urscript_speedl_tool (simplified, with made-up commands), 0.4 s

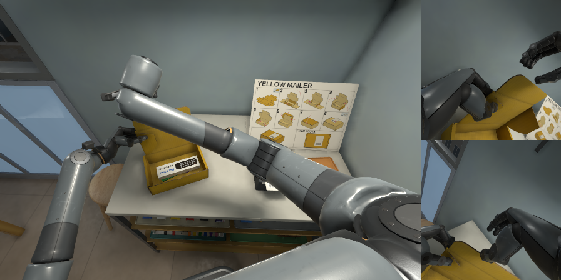R -210 392 486, -6 99 16, -33 -17 93, 44, tips 17 16 123, 26 77 125, 6 77 124, -15 77 121. L -246 508 452, 92 22 32, 34 -5 -94, 1, tips 17 -32 122, 24 -49 124, 6 -51 123, -13 -52 119. Base. Head -17 50. Camera 693, 0 77 64, 100 0 0

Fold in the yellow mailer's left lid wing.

right: speedl(in_tool([0.019, 0.152, 0.029, 0.04, 0.00, 0.00]), a=5)
right: rq_move(139)
right: set_thumb([0.000, 0.000, 0.000])
right: set_index([0.000, 0.000, 0.000])
right: set_middle([0.000, 0.000, 0.000])
right: set_ring([0.000, 0.000, 0.000])
left: speedl(in_tool([-0.016, -0.043, 0.003, -0.10, 0.00, -0.43]), a=5)
left: rq_move(255)
left: set_thumb([0.000, 0.000, 0.000])
left: set_index([0.000, 0.000, 0.000])
left: set_middle([0.000, 0.000, 0.000])
left: set_ring([0.000, 0.000, 0.000])
set_base([0.000, 0.000, 0.000])
set_head([0.00, 0.00])
